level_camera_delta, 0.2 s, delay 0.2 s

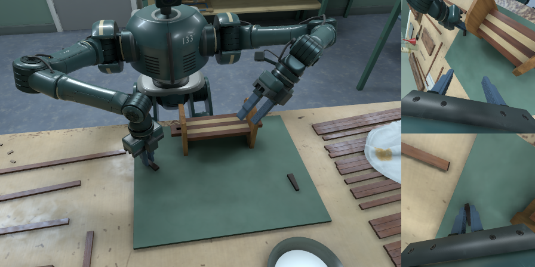R -160 708 576, 1 100 0, 68 0 73, 11. L 127 528 573, -59 76 -28, 61 64 47, 66. Base. Camera 735, 0 72 70, 100 0 0

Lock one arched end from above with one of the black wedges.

R532458497500482487489 L500500500 B500500500
